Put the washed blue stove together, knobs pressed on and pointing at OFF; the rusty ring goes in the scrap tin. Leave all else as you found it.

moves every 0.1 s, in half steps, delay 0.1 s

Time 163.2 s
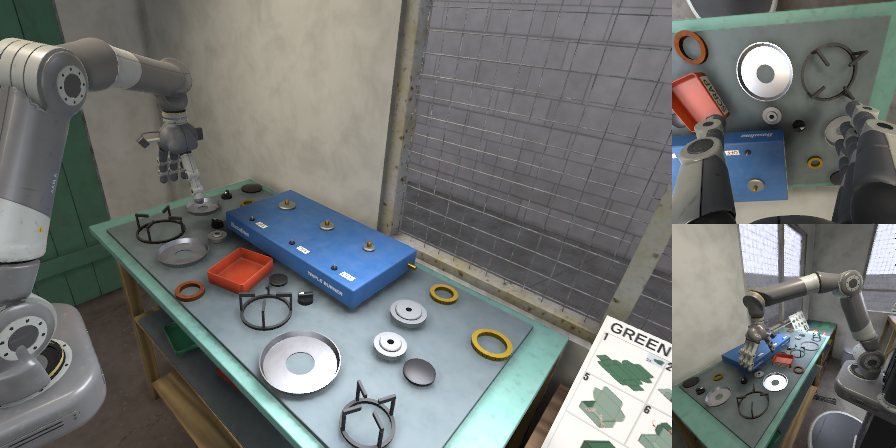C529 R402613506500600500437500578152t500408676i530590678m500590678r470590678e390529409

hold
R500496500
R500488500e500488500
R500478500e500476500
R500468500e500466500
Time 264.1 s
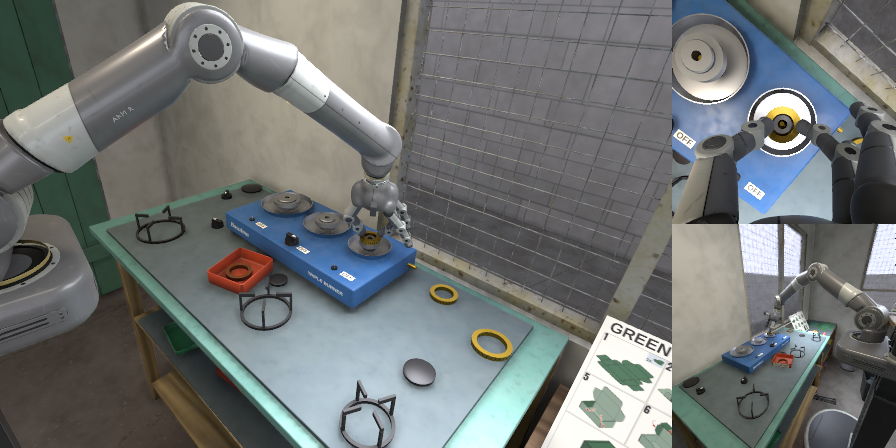C529 R531628476506594533599499487030t500474676i530594676m500527678r470598675e452514411

Rt500492500i500519490m500503499r500518488
Rt500485500i500522487m500512500r500520487
Rt500484500i500519487m500516500r500519487
R500498500i500514489m500512501r500513490
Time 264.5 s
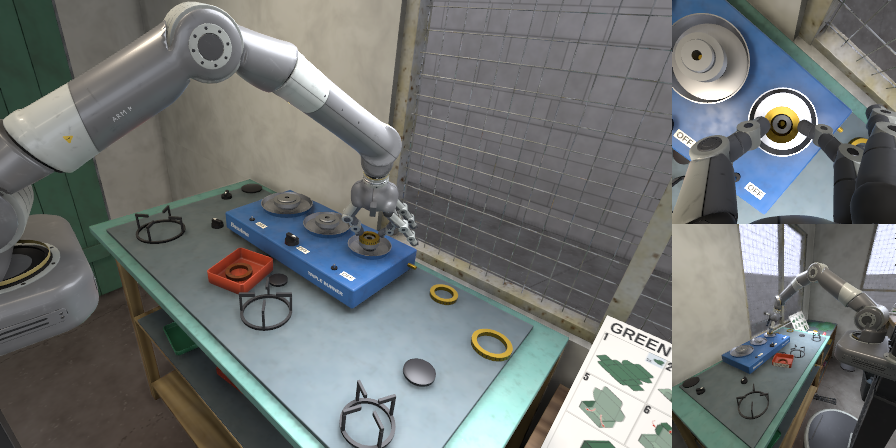C529 R531628476506594533599499487044t500466676i530614666m500532678r470615665e452514411

R500488500t500494500m500505500
R504478498500502500500t500498500
R520468489500506500500
R538464477500512500500
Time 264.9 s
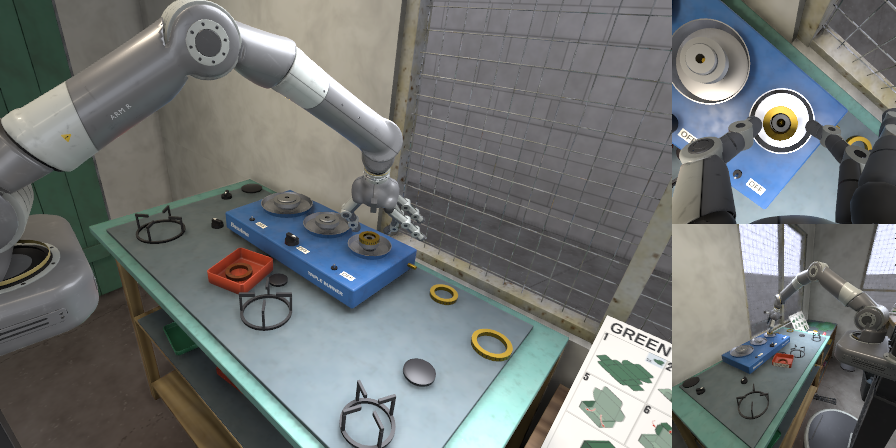C529 R532624476506594533599499486059t500458676i530624657m500540678r470624657e451513411

R561482464500522500500
R578504457500528500500
R585522454500528500500
R584526456501528498500
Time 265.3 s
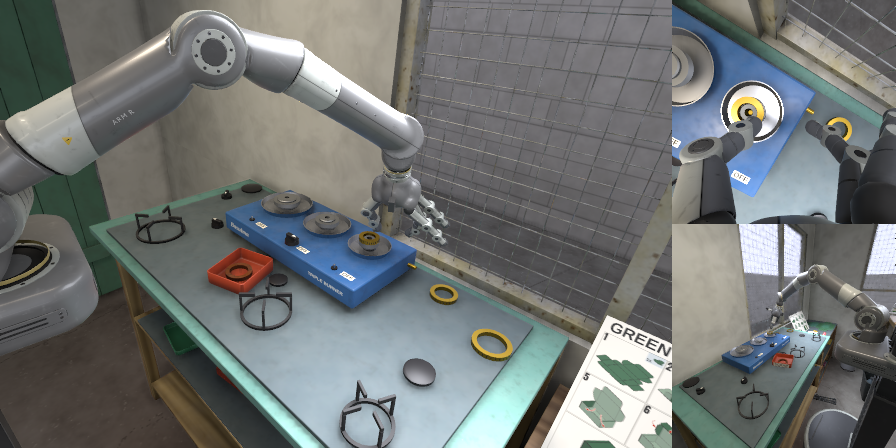C529 R547622467512594531595499469059t500458676i530624657m500540678r470625657e454516410

R581528454501530498500
R581532454501530498500
R580540458501528498500
R576548460499526497500
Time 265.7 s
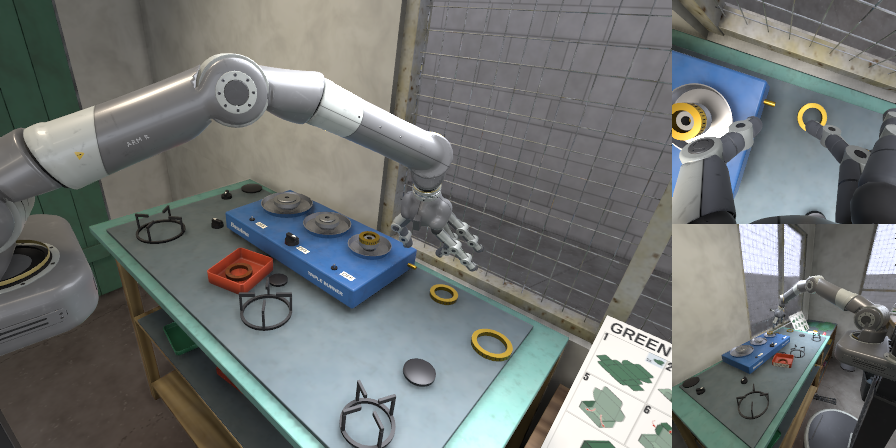C529 R565629457518594529586499449059t500458676i530624657m500540678r470625657e462530409

R563560466499522497500
R547568474499516497500
R527558485501508498500
R513540495501504498500
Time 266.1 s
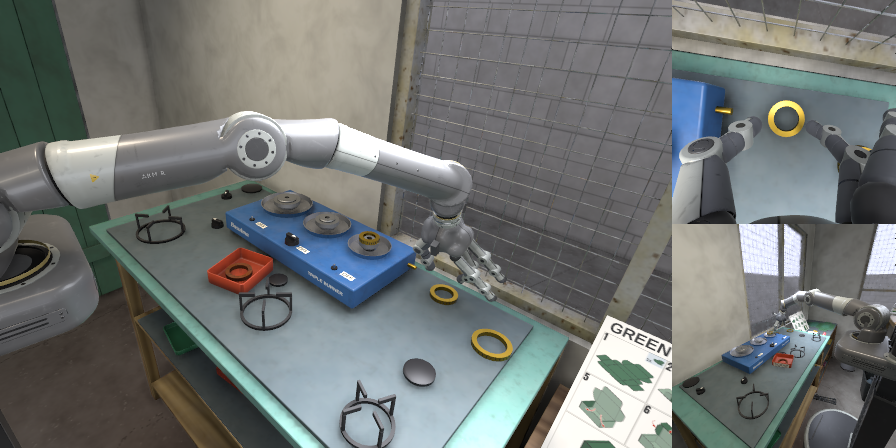C529 R577642450522594525577499437059t500458676i530624657m500540678r470625657e469551407

R503516499
R499504502
hold
hold
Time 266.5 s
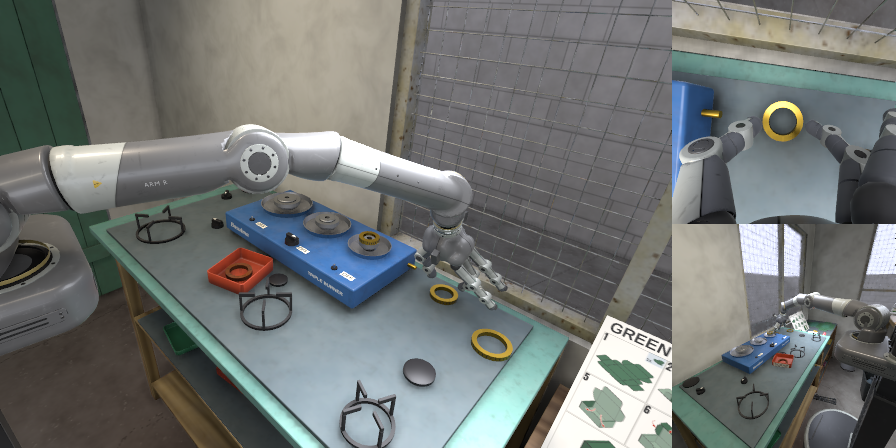C529 R578646450523594525577498436059t500458676i530624657m500540678r470625657e470556406

hold
R499512502500506500500
R501524503500512500500
R502530501
R501524498501504498500
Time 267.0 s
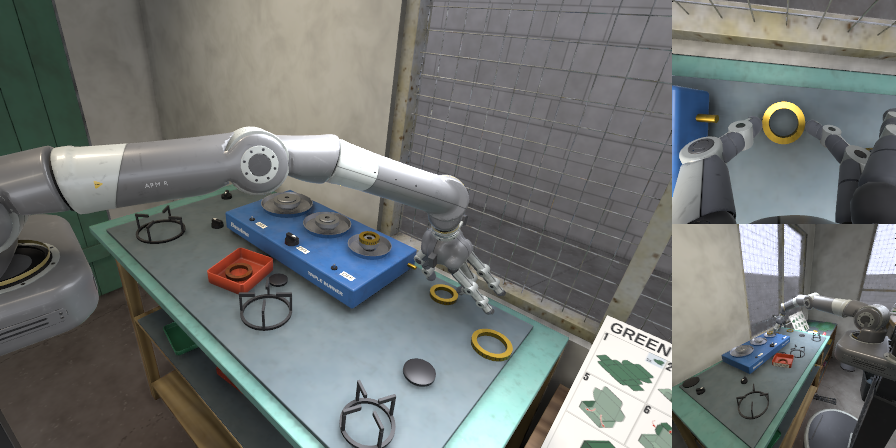C529 R578649450524594524573498432059t500458676i530624657m500540678r470625657e470557407

R499518497
R500510500
R500508500
hold
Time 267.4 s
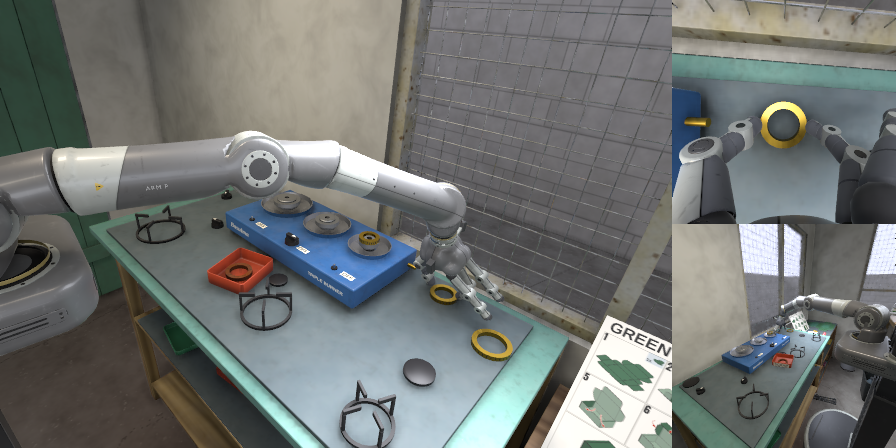C529 R578653450525594524573498431059t500458676i530624657m500540678r470625657e470559407

hold
hold
Rt500504500m500496500
Rt500505500m500495500
hold
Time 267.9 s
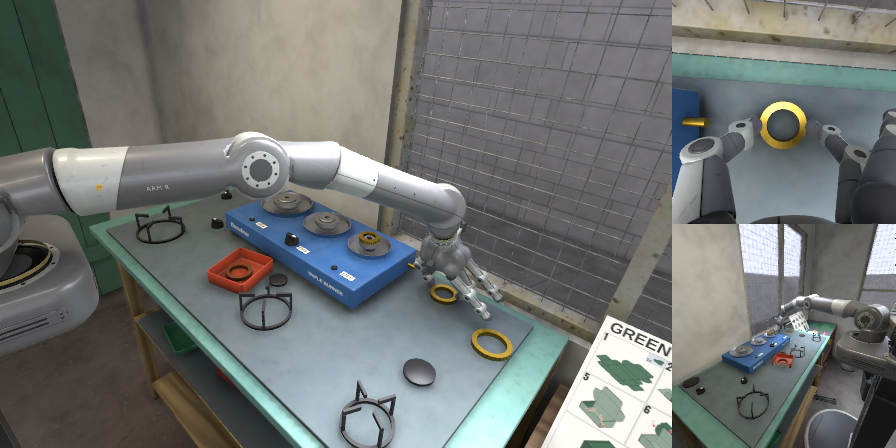C529 R578653450525594524573498431057t500459676i530624657m500539678r470625657e470559407

Rt500505500m500495500
Rt500505500m500495500
Rt500505500m500495500
Rt500505500m500501500
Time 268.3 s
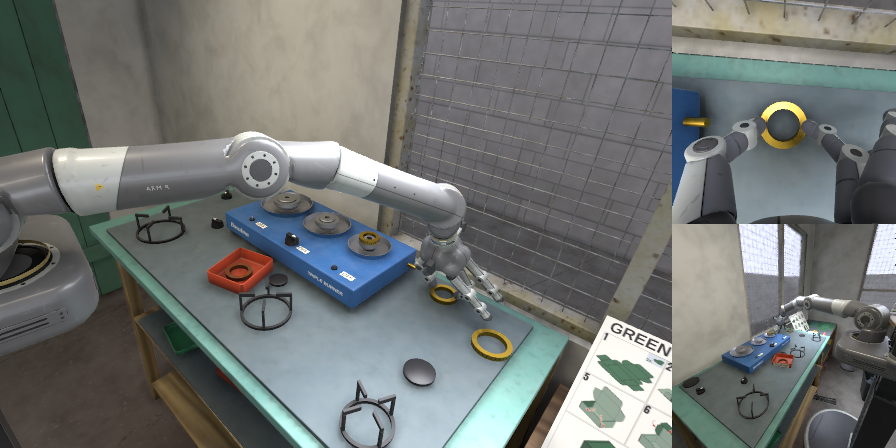C529 R578653450525594524573498431047t500464676i530624657m500534678r470625657e470559407

Rt500505500
Rt500505500
Rt500505500
Rt500505500
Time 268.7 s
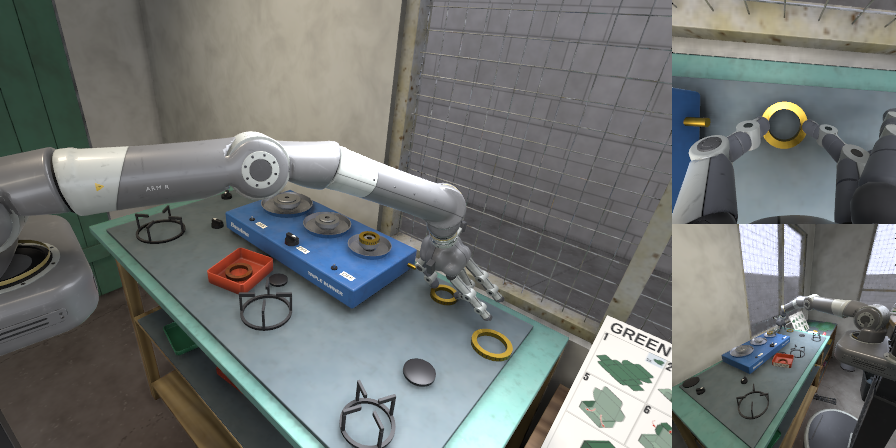C529 R578653450525594524573498431044t500469676i530624657m500536678r470625657e470559407

Rt500505500
Rt500501500
Rt500503499i500499501m500493499r500498502
Rt500507498i500493506m500486497r500493506
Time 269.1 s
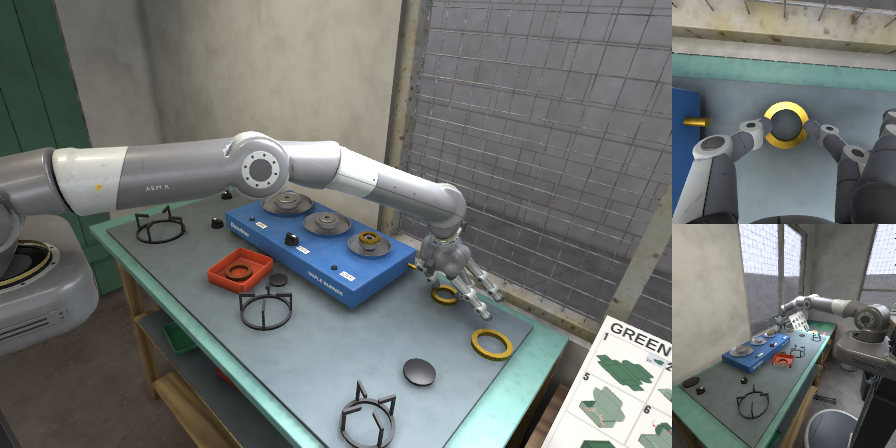C529 R578653450525594524573498431043t500472676i530624657m500538678r470625657e470559407

Rt500510497m500481496r500493506
Ri500492506r500492506
Ri500492506m500482495r500492506
Ri500492506r500492506
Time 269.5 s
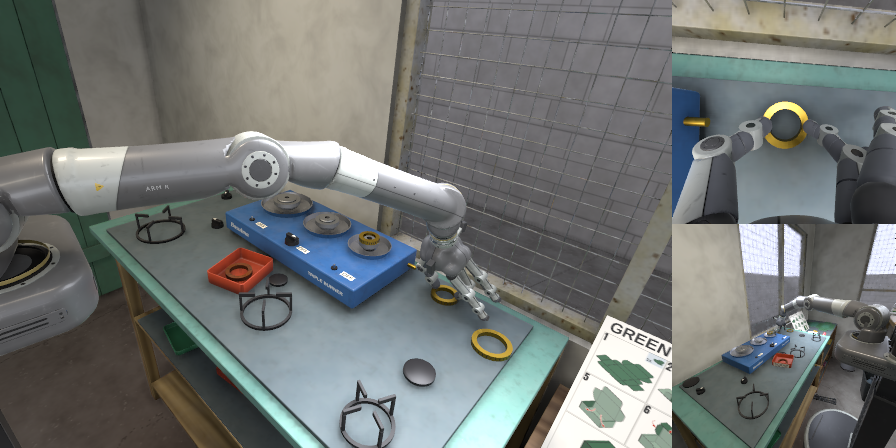C529 R578653450525594524573498431043t500471676i530616664m500537678r470617663e470559407

Ri500492505r500492505
Ri500492505r500492505
Ri500492505r500492505
R500498500i500492505r500492505
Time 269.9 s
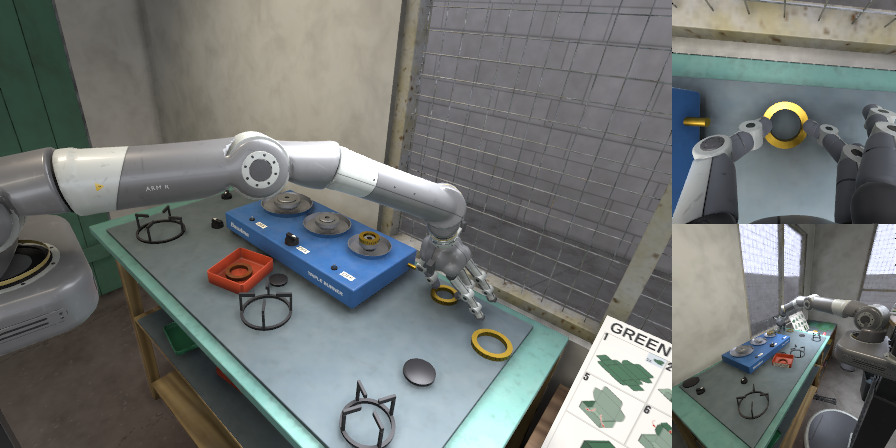C529 R578653450525594524573498431043t500471676i530607670m500537678r470607670e470559407

R500494500i500492504r500492505
R500482500
R500466500
R499436502i500496502r500499500
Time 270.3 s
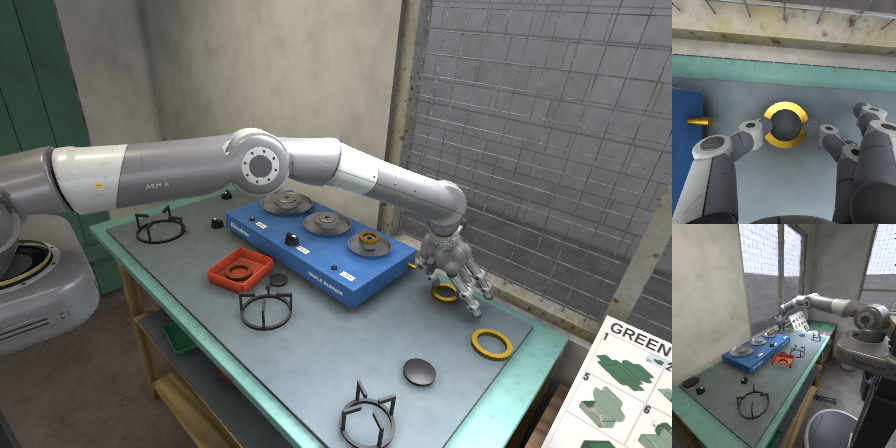C529 R578650450525594524573498431043t500471676i530598675m500537678r470599675e470558407

R494410505
R479398512
R462404523r500498501
R443422541499498502500
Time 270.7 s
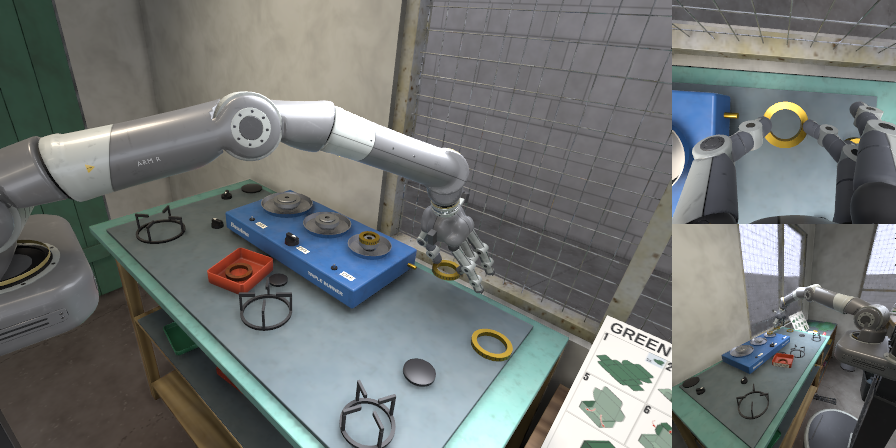C529 R575631452526594524572498431043t500471676i530595677m500537678r470598675e467543408

R425446553497496501500
R415470560499496502500
R411484562499496502500
R411492562499496502500
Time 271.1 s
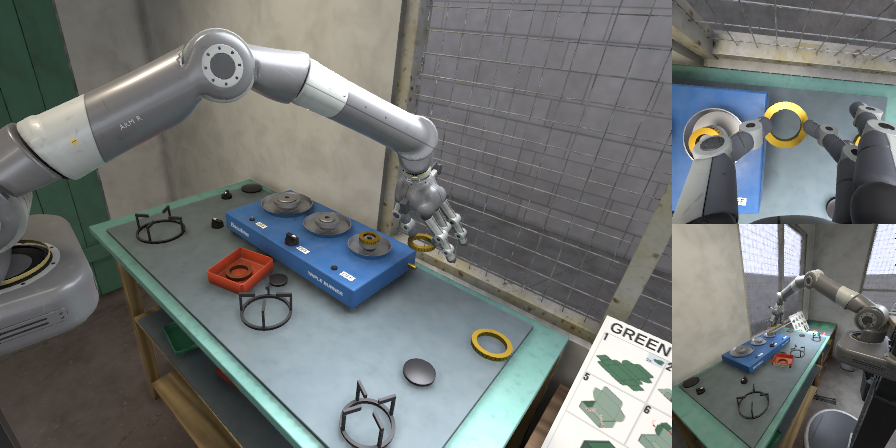C529 R559621464525594524574498433043t500471676i530594677m500537678r470596676e456523414

R410496564500496500500
R408496563500496500500
R408494563499496502500
R411494562499496502500
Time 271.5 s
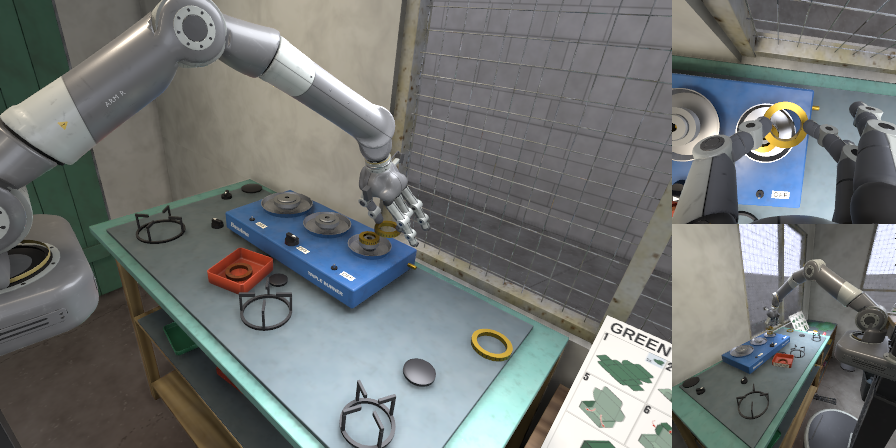C529 R539620478525594525576497435043t500471676i530594677m500537678r470596676e444511421

R411496562
R410496564499496502500
R410496564
R412500561502496501500
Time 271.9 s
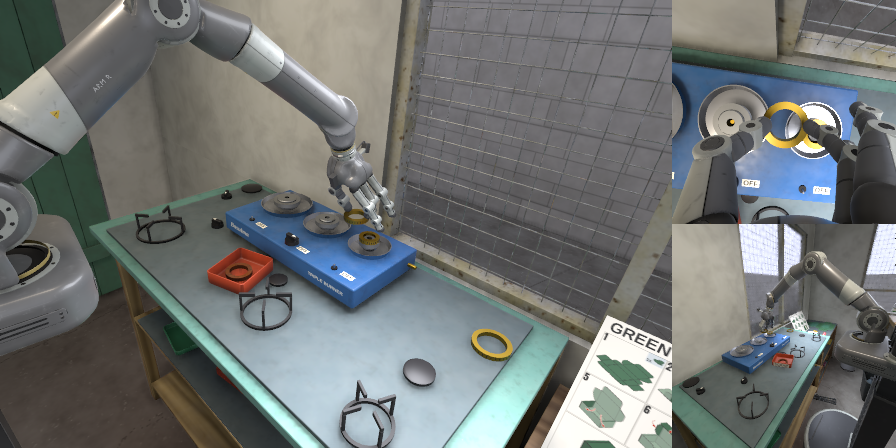C529 R518619492523594525578498437043t500471676i530594677m500537678r470596676e432504427

R420504556502496501500
R438510540
R463512525500498500500
R485508511
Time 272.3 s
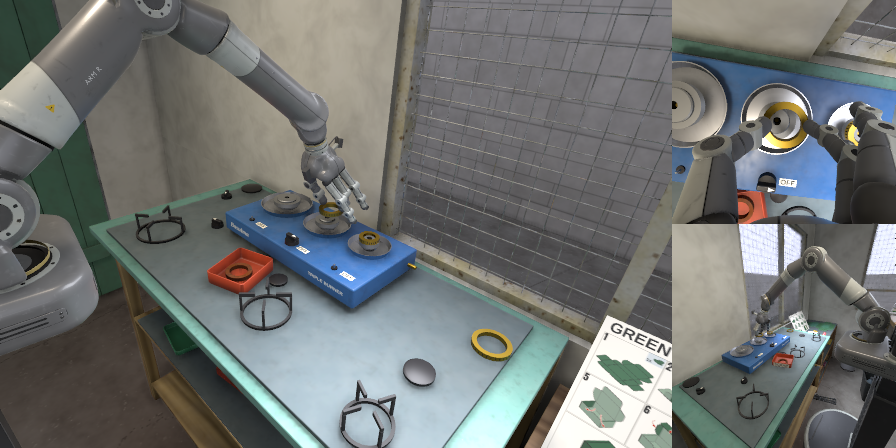C529 R503620503523594526579498439043t500471676i530594677m500537678r470596676e423502432

hold
R500500500
hold
hold
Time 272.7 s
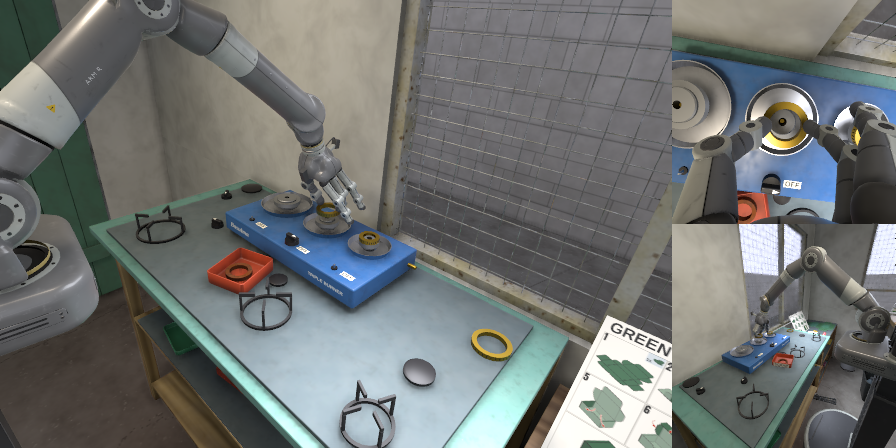C529 R502621504523594526579498439043t500471676i530594677m500537678r470596676e422502433

hold
R499510502
R496522502
R496524502
R497518501
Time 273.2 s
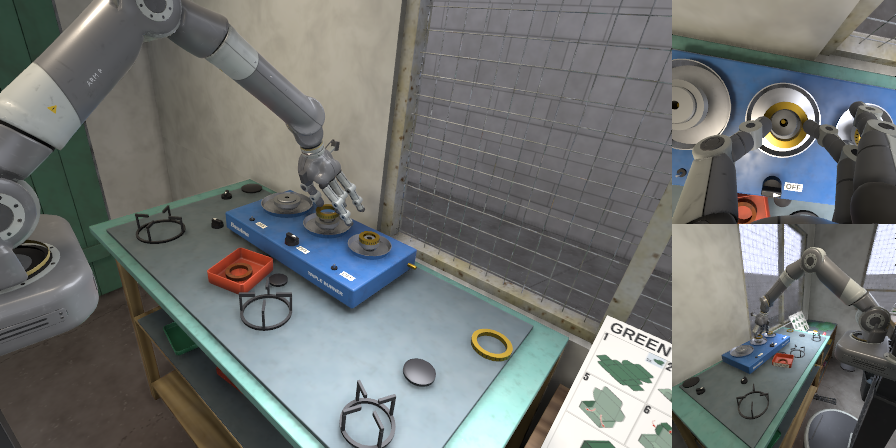C529 R501624504522594526579498439043t500471676i530594677m500537678r470596676e423503434

R500514500
R500510500
R500506500
hold
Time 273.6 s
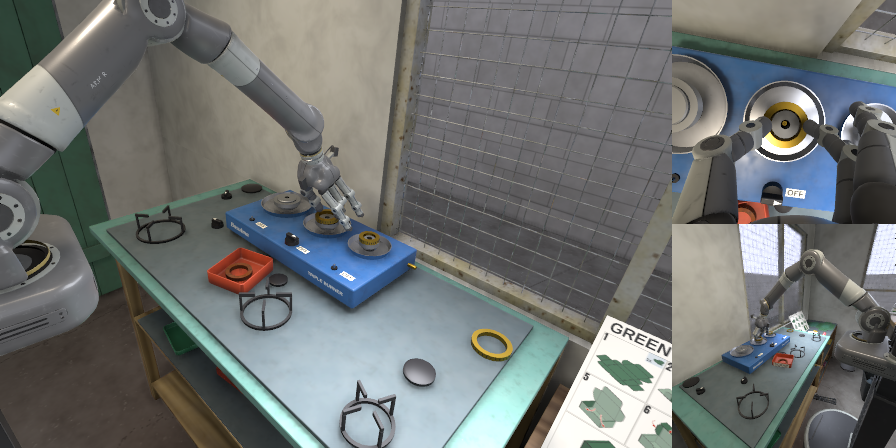C529 R501627504522594526579498439043t500471676i530594677m500537678r470596676e424505435

hold
hold
Rt500508497i500503498m500484496r500502499
Rt500497499i500515492m500494498r500513492
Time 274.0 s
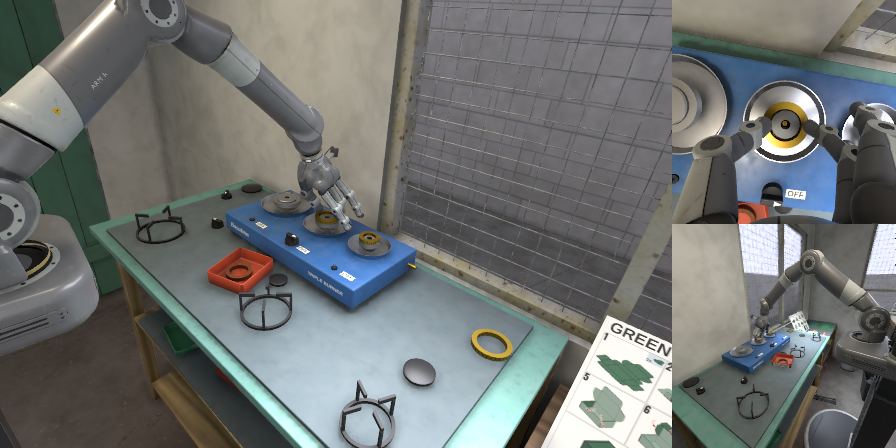C529 R501628504522594526579498439043t500471676i530594677m500537678r470596676e424505435

Rt500485500i500521488m500505500r500519489
Rt500482500i500521487m500510500r500525483
Rt500483500i500516489m500512500
R500498500t500490500i500511491m500507500r500511491
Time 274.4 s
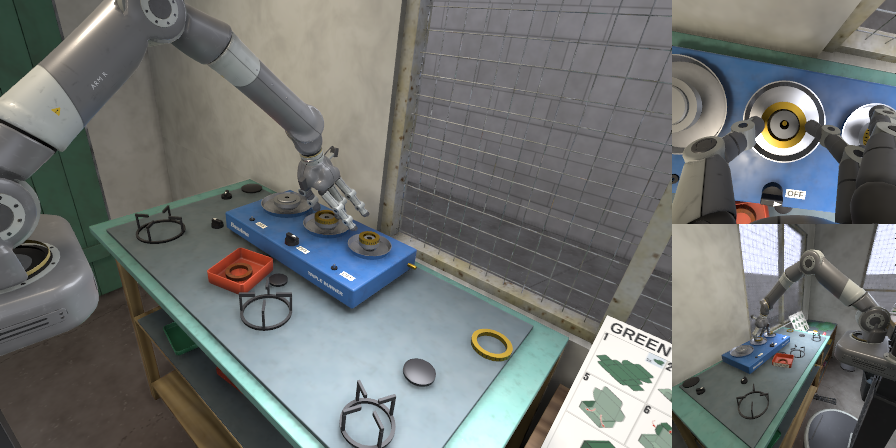C529 R501627504523594526579498439060t500458676i530616664m500542678r470617663e424505435

R500488500t500496500
R502478494
R514476466500502500500i500503497
R528482434
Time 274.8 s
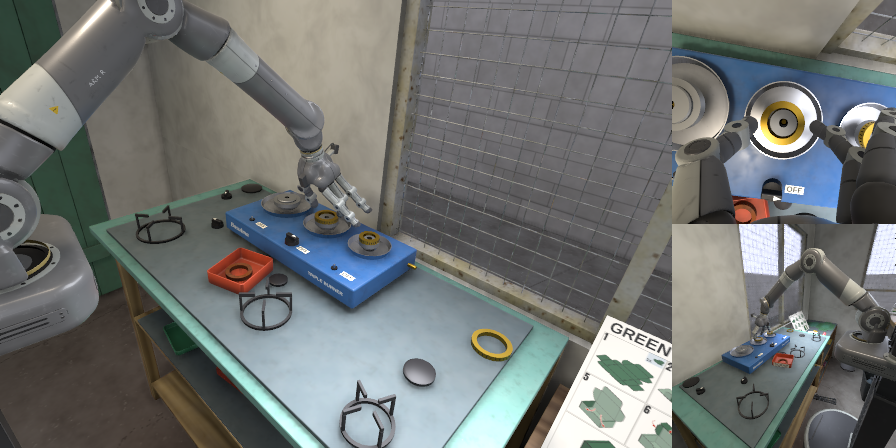C529 R501624503523594526579498439071t500452676i530622659m500546678r470624657e423504434

R539492412500504500500
R541502402
R540508399499504502500i500504496
R542508397499504502500
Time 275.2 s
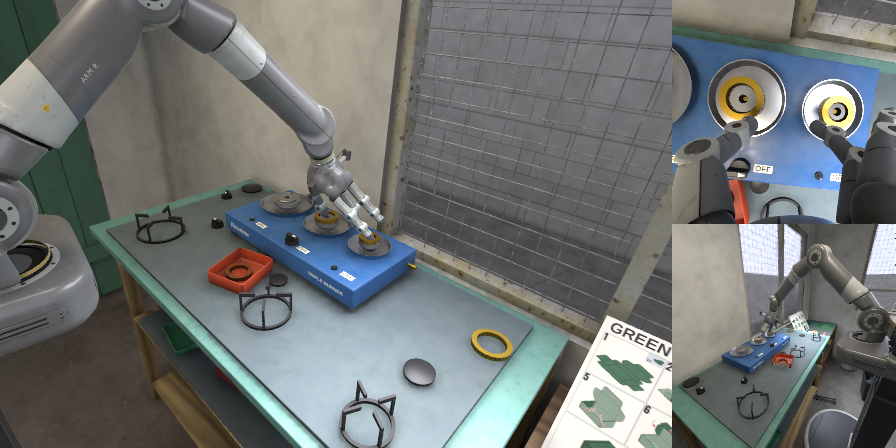C529 R510623483524594526577498437071t500452676i530622659m500546678r470625657e427498425

R543508399500506500500
R542508400
R540510399500504500500
R542510400500504500500
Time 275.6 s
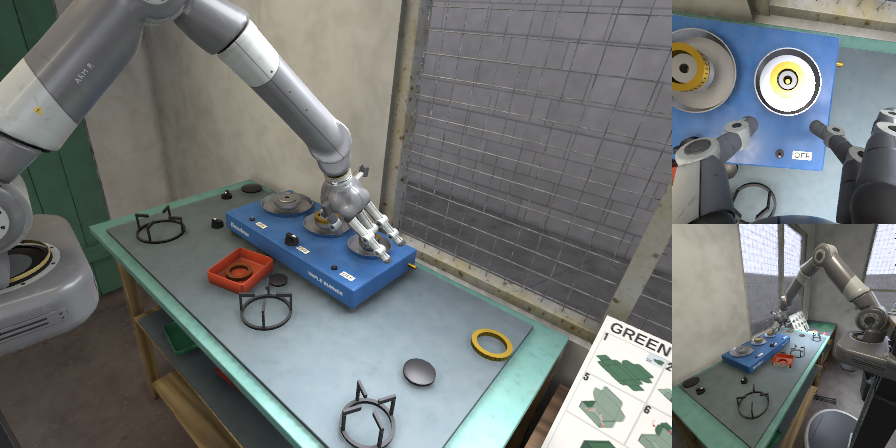C529 R519625461524594525575498434071t500452676i530622659m500546678r470625657e434496413

R542510400499504502500
R540510399499506502500
R542508400
R543508399500504500500e531506441
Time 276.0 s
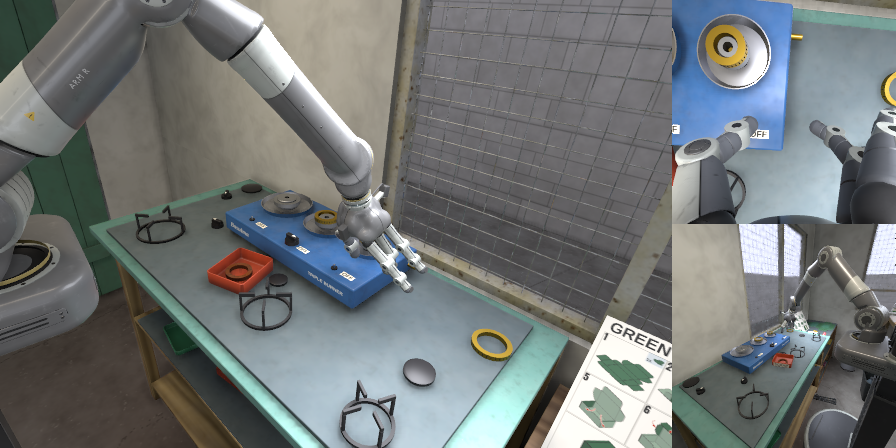C529 R528627438525594524573498432071t500452676i530622659m500546678r470625657e441496402

R542510397500504500500e529508440
R540510399500506500500e528512446
R541508402
R542510400498504499500
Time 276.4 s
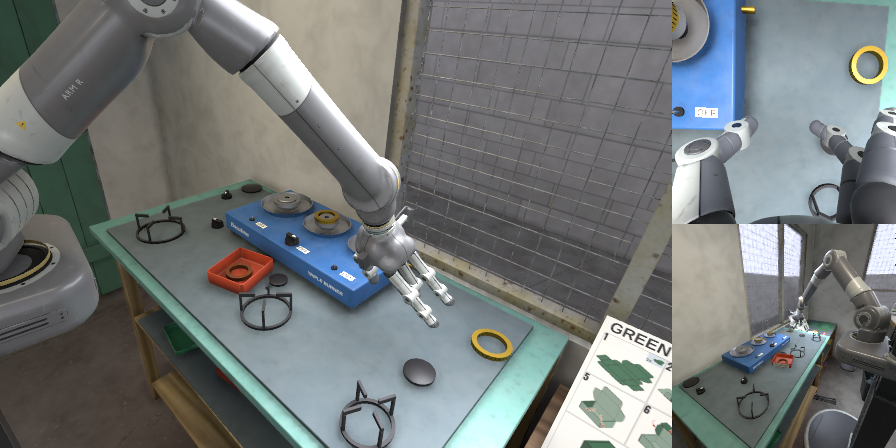C529 R538629416525594523571498429071t500452676i530622659m500546678r470625657e447498389

R540516399500504500500
R540524404500504500500
R535544415500504500500
R529558433498504499500
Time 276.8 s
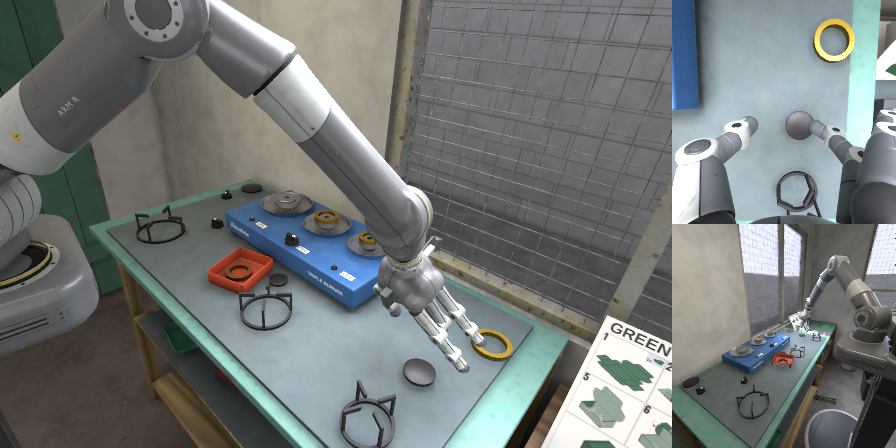C529 R547634394526594522569498427071t500452676i530622659m500546678r470625657e453503378

R518556459
R507542483
R501520496501502498500
hold
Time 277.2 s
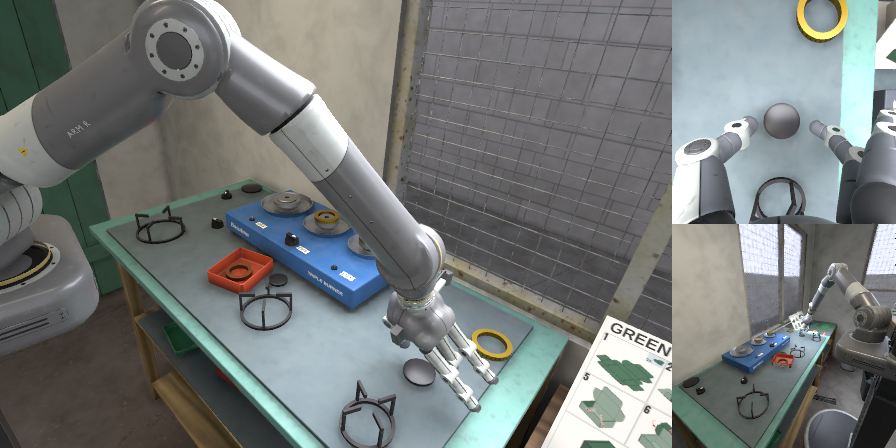C529 R550645386526594522568498426071t500452676i530622659m500546678r470625657e460512372

R499500502
hold
hold
hold
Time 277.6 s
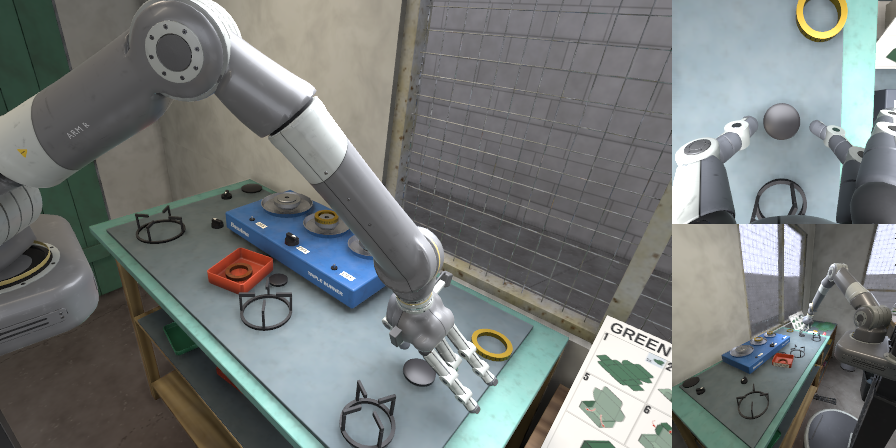C529 R550645386527594522567498426071t500452676i530622659m500546678r470625657e460512372

hold
R499506502t500505500i500503498m500495500
R499514502
R500518500t500505500m500495500
R500518500t500505500m500495500
R499516502t500503500r500499500
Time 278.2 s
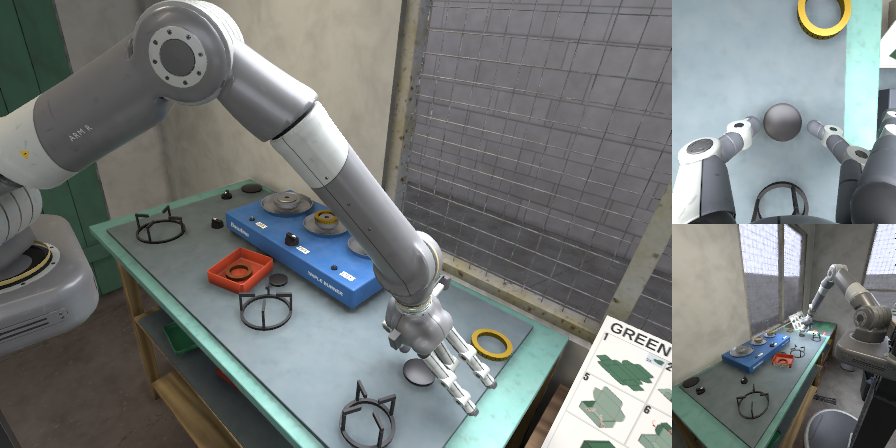C529 R550648386526594522567498426063t500456676i530624657m500542678r470625657e461513372

R500514500t500511498i500495504m500484497r500495504
R500514500t500504499i500500501m500495499r500500501
R500514500t500512498i500495504m500484497r500497503
R500510500t500497501i500503498m500506502r500503498
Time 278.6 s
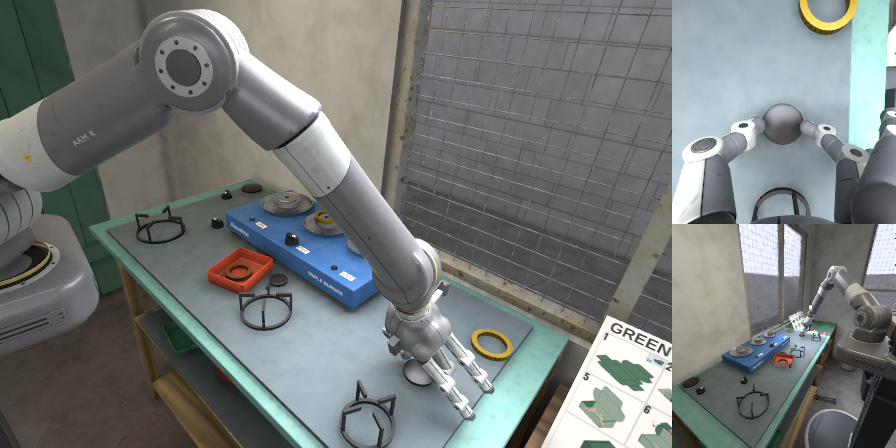C529 R550651387526594522567498426045t500463675i530622659m500531677r470622659e462516371

Rm500507502
Rm500511502
R500500500
Rt500504500m500495500
